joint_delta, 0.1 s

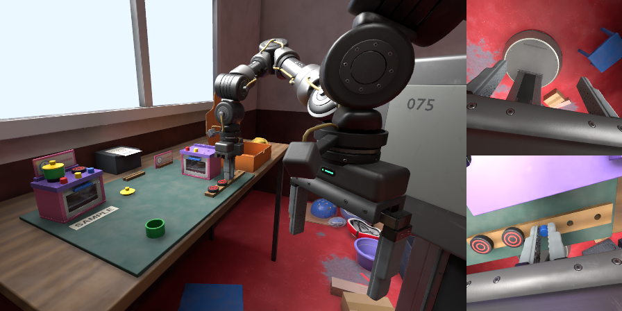R joints 32 118 -51 138 -63 5 -5, 203 -545 834, -1 0 -100, -82 -57 1, 13. L joints 131 -8 -102 122 -53 26 -136, 314 -39 931, 0 0 -100, 0 -100 0, 110. Torso joints 596. Camera 537 125 1122, -44 -85 -28, -89 46 2

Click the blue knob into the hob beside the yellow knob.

R500512519503493520503496 L500501500501500499501500
